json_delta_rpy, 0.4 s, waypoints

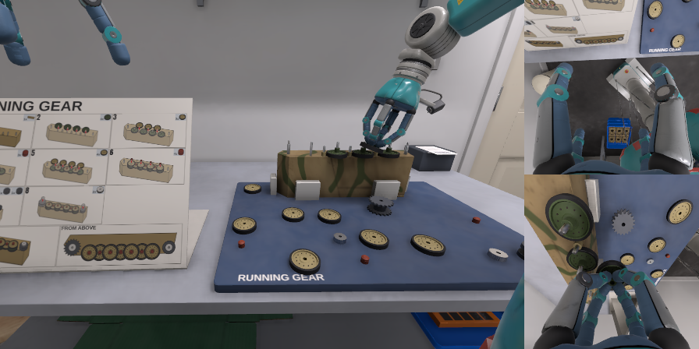R 321 -566 976, 21 27 -94, -10 96 25, 6, tips 0 -9 123, 11 0 123, 0 10 123, -9 0 123. L 415 -52 1112, 0 0 -100, 0 -100 0, 126, tips 0 73 123, 73 0 123, 0 -73 123, -73 0 123. Base. Head -43 21. Camera 145 -63 1077, 68 -64 -36, -68 -73 0

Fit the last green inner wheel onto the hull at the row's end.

{"right": {"position": {"x": 108.4, "y": 56.3, "z": 22.2}, "rotation": {"roll": -13.7, "pitch": 11.5, "yaw": -2.1}, "grip": 0.00, "thumb": {"thumb_x": 0.0, "thumb_y": 10.3, "thumb_z": -5.5}, "index": {"index_x": -15.0, "index_y": 0.0, "index_z": -8.6}, "middle": {"middle_x": 0.0, "middle_y": -15.8, "middle_z": -9.1}, "ring": {"ring_x": 14.8, "ring_y": 0.0, "ring_z": -9.0}}, "left": {"position": {"x": 0.3, "y": 0.0, "z": 0.0}}, "base": {"forward": -0.1, "left": 0.0, "turn_left": 0.0}}
